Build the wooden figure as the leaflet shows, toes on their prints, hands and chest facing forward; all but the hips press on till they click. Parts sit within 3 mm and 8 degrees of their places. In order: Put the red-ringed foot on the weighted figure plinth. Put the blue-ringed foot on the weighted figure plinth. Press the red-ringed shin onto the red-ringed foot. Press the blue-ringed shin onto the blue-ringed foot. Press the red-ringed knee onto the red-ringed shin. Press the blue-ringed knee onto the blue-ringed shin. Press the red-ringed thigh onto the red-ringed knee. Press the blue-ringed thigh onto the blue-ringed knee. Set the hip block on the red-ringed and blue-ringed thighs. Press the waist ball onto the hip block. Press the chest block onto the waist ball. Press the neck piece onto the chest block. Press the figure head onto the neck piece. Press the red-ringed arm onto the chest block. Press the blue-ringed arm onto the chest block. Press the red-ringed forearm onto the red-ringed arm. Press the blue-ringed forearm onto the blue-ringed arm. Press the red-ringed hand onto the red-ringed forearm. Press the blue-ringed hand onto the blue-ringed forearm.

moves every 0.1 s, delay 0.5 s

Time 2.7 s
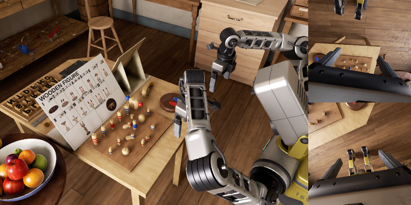C544 R570674458500600500566500575110e641633465 L531678401500600500434500425110e534640331

hold
R500499500 L500499500
R500495500e500495500 L500495500e500495500
R500490500e500489500 L500490500e500489500
R500485500e500484500 L500485500e500484500
R500482500e500481500 L500482500e500481500
R500478500e500479500 L500477500e500479501
R500474500e499479499 L500474500e501478501
R500476500e499480499 L500477500e501479501
R500480500e500480500 L500480500e500480500
R500481500e500480500 L500480500e499480500
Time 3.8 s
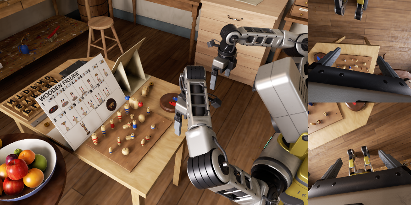C544 R570667458500600500566500575110e641627464 L531671401500600500434500425110e534634331

R500480500e500480500 L500480500e500480500
R500479500e500480500 L500479500e500480500
R500480500e500480500 L500480500e500480500
R500480500e500480500 L500480500e500480500
R500480500e500480500 L500481500e500480500
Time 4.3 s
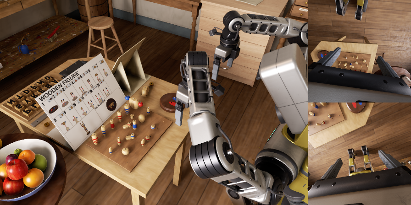C544 R570656458500600500566500575110e641615464 L531660401500600500434500425110e534622331

R500479500e500480500 L500480500e500480500
R500481500e500480500 L500480500e500480500
R500481500e500480500 L500480500e500480500
R500481500e500480500 L500481500e500480500
R500481500e500480500 L500481500e500480500
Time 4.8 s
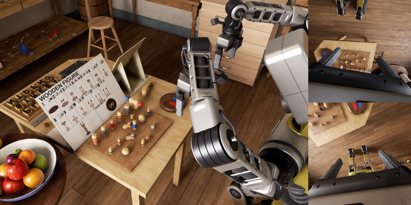C544 R570644458500600500566500575110e641604464 L531648401500600500434500425110e534611331

R500480500e500480500 L500480500e500480500
R500480500e500480500 L500480500e500480500
R500480500e500480500 L500480500e500480500
R500480500e500480500 L500480500e500480500
R500481500e500480501 L500481500e500480500
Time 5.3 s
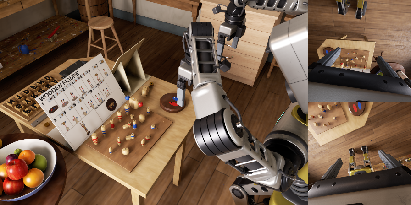C544 R570633458500600500566500575110e641593464 L531637401500600500434500425110e534600331

R500481500e500480501 L500481500e499480500
R500483500e501480501 L500483500e499481499
R500487500e501482501 L500488500e499483499
R500493500e501489501 L500493500e499490499
R500497500
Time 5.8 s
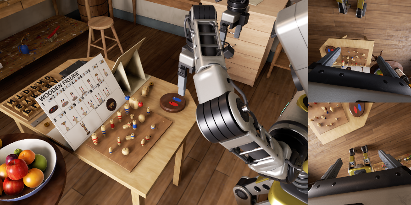C544 R570622458500600500566500575110e641582464 L531626401500600500434500425110e534589331

hold
hold
hold
hold
L499500500
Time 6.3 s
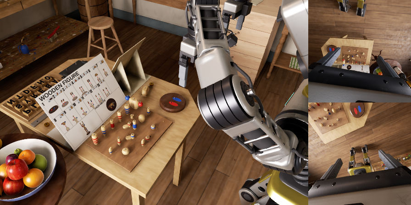C544 R571616458500600500566500575110e641574465 L531620401500600500434500425110e533582331

L497501502501502501500
L494503504502504503500
L491504505503506504500
L488505506504508505500
L485507508505509506500
L483508510505511508500
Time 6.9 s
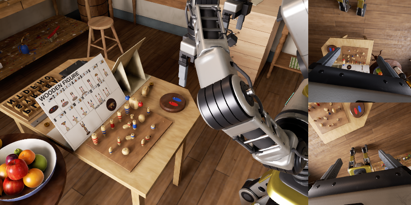C544 R570615458500600500566500575110e641575465 L530620402499600501433500426110e533582331

L480507513506514510500
L478507514507516511500
L476507515507517513500e488514496
L474505517507519516500e488516496
L473503518507521518500e489516495
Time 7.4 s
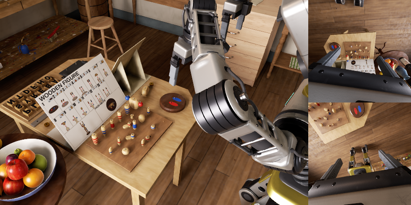C544 R570615458500600500566500575110e641575465 L523623405489599509422497437110e530585330

L473500518507522520500e490516493
L473498519507523522500e490517492
L474495519506524525500e490518492
L475491519505525529500e490520491
L478487518504525532500e491521491
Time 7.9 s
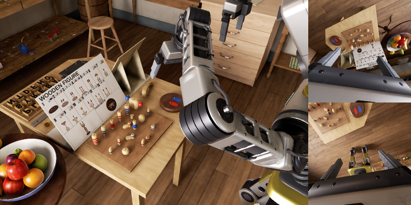C544 R570615458500600500566500575110e641575465 L510626414470591528408480466110e525592328

L481483516503524534500e492521490
R500500500 L485479514502524538500e493521488
L489475512501523541500e494522487
L494471511502521542500e496521487
L501467511505520542500e497522486
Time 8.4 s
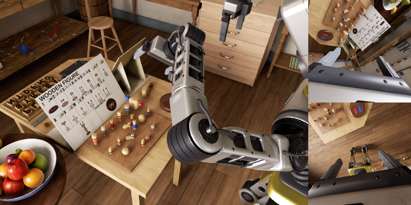C544 R570615458500600500566500575110e641575465 L495622425448562558427432507110e519603324

L509466509507520543500
L518470505506520544500
L527476501504520545500
L534484497502520546500
L540495494501519547500
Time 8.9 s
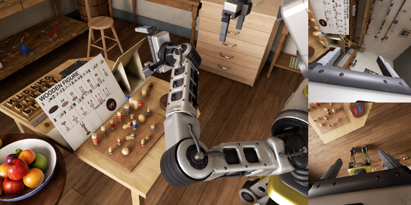C544 R570615458500600500566500575110e641575465 L491608432445520581495402520110e517614317

L544508490499518548500
L546521488496517548500
L545531485494517548500
L542543482493518547500
L536553479491518545500
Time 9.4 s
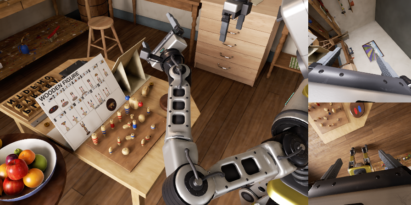C544 R570615458500600500566500575110e641575465 L507598432482481596576435501110e518624308

L529560476488517544500
L521565472486517542500
L514568468485517539500
L506568464483517536500
L499565460481516534500
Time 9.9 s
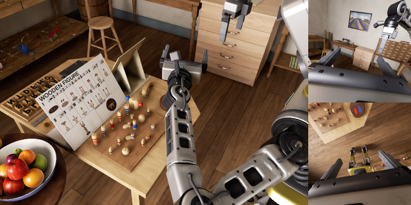C544 R570615458500600500566500575110e641575465 L531617423528498596595517473110e522631299

L493560457480515531500
L489555455480515528500
L485548453479514525500
L483541453479513522500
L482534454480511519500
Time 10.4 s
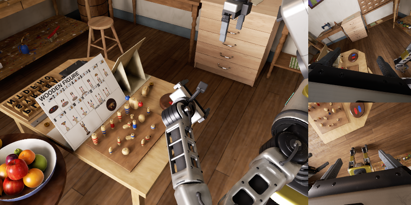C544 R570615458500600500566500575110e641575465 L537654404539551577549559436110e529635291

Re501500500 L482527455480510517500e508497493
L483520458481509515500
L485516461483507512500
L486511466485506510500
L488507471487505508500
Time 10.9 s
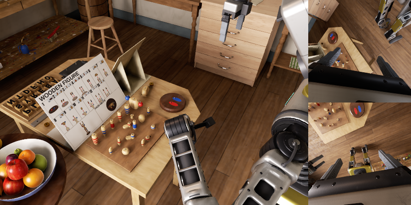C544 R570615458500600500566500575110e641575465 L528680376520590538501539408110e534637286

L491504476489504506500
L493503481491502504500
L495502487494501503500
L497501492496501502500
hold
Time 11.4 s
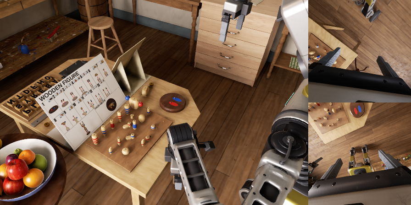C544 R570615458500600500566500575110e641575465 L521687358505599511485511402110e538636283

hold
hold
B503500495
B510500483
B519499469
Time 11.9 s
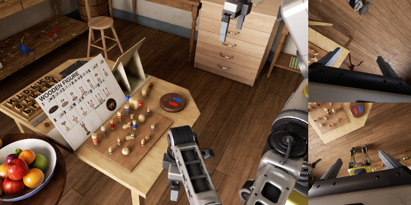C544 R570615458500600500566500575110e641575465 L519688351500600500482500402110e539635282

R499501503 B527499457
L499500502 B533499446
B538498437
L500500501 B542497431
L500500502 B544497428
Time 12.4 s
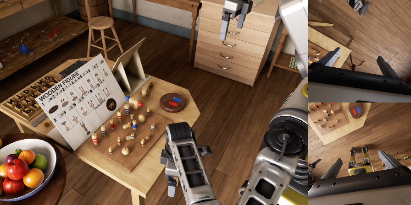C544 R572615463500600500569500572110e642575467 L515688359500600500477500403110e531635289

R501501501 B544497427
R501500500 B543497429
B540497434
B536498442
B530499451
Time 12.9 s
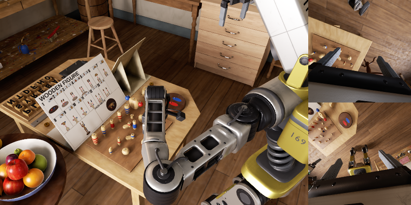C544 R582615494500600500586500551110e650575477 L499688409500600500452500412110e499635332

B522499462
R499499498 L500500498 B514499475
B507500489
L500500498
L499500498
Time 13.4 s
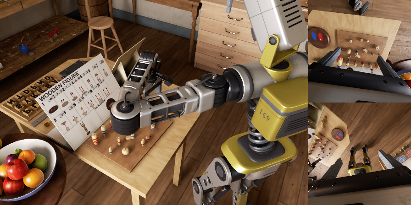C544 R595616515500600500595500531110e659575485 L496688450500600499434500425110e478635380

hold
hold
hold
hold
hold
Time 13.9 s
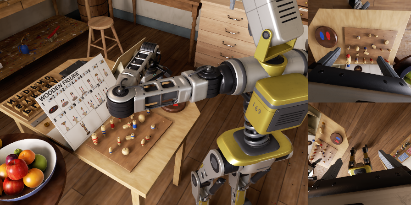C544 R598615519500600500596500527110e661575486 L496688458500600500431500428110e476635389

L493510501500502500460
L485521503500505500460
L477532505500508500460
L471539506500510500460
L469542506500510500476
L469543506501511500500
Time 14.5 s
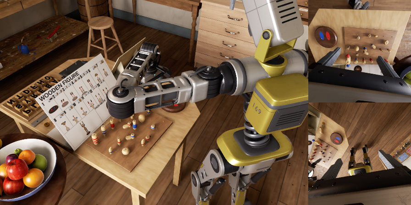C544 R598615519500600500596500527110e661575486 L496688458500600500431500428108e476635389

L469544506501512501500
L471545506501512501500
L478545505500510500500
L485542503500507500500
L492535502
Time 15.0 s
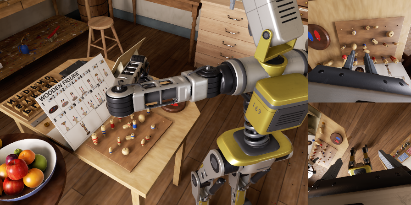C544 R598615519500600500596500527110e661575486 L482708461501600499420500440029e475636392

L498527501501501501500
L500515500
hold
hold
hold
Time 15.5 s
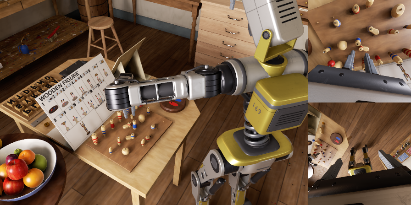C544 R598615519500600500596500527110e661575486 L470732463501600499410500455029e472641402

hold
L500506500
L500512500
L500514499
L500511500
L500506500
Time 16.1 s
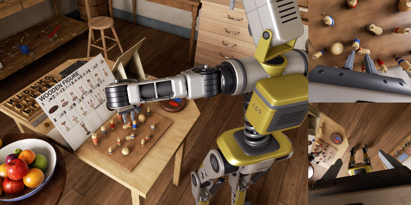C544 R598615519500600500596500527110e661575486 L470737463500600500410500456029e472642403

hold
hold
hold
hold
L500500500500500500471
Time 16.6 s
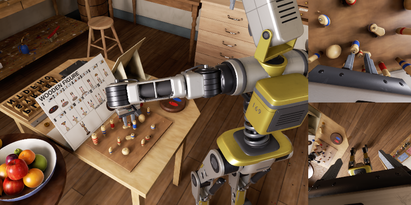C544 R598615519500600500596500527110e661575486 L470743463500600500410500456029e472644406

hold
hold
hold
hold
hold
L500488500
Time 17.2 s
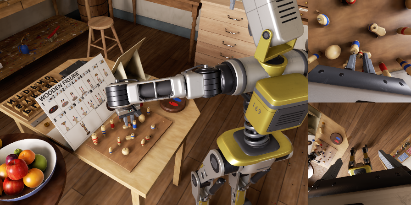C544 R598615519500600500596500527110e661575486 L470743463500600500410500456017e472643406

L500476500
L500467500
L500465500
L502473502500496500500
L504485503500492500500
L509491507500489500500
L514492510500486499500
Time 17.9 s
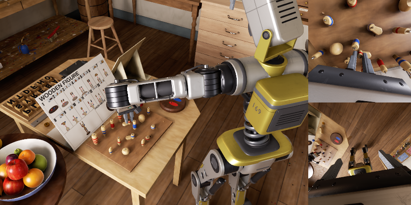C544 R598615519500600500596500527110e661575486 L470732463500600500410500456017e472640401

L515494511499483499500
L514497510499482500500
L514499510500483500500
L514499510501483500500
L516499511500482500500
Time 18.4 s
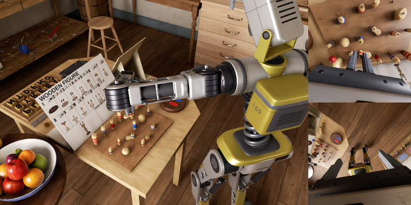C544 R598615519500600500596500527110e661575486 L473725465500600501419500442017e473639400

L518500513500482500500
L518500514500482500500e498503516
L519500514500482500500e498500517
L519499514500482500500e499501517
L519500513500482500500e500504517
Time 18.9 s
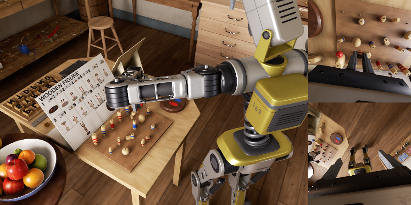C544 R598615519500600500596500527110e661575486 L483723472500600500446500416017e472641405

L519501513500482500500
L519500514500482500500
L519500514500482500500
L519500514500482499500
L519500513500482499500
